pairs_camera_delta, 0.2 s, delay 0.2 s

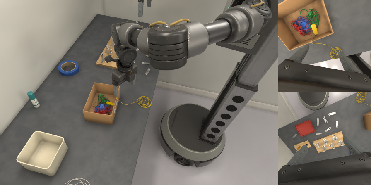R 29 -422 967, -6 65 76, -37 69 -62, 110. L -67 -23 889, -7 65 76, 68 -53 51, 94. Camera 790, 6 -65 -76

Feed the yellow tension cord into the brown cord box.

R: position x=+0 y=+0 z=+0 | L: position x=+78 y=+24 z=+49 rotation rx=+0.6 ry=-5.4 rz=-7.0
